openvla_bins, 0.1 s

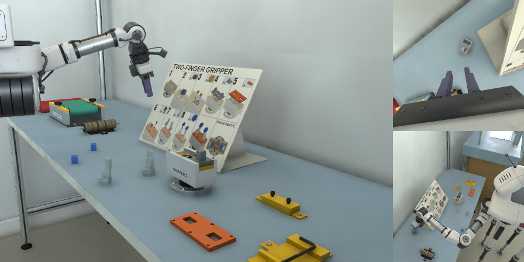R -179 -147 1379, 15 84 52, 37 44 -82, 29. Base. Camera 1141, 0 -97 -24

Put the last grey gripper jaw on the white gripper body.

133 133 132 121 148 131 66 128 128 128
